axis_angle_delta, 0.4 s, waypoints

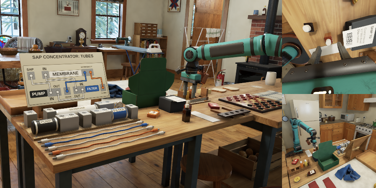R 401 -521 131, 0 -1 -100, 27 -96 1, 52. Base. Camera 1195 840 495, -34 -91 -24, -94 34 5

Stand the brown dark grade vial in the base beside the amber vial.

position: 0.1 0.2 -6.6; rotation: 0.47 -0.15 -0.87 0.6
base: 0.0 0.0 0.0
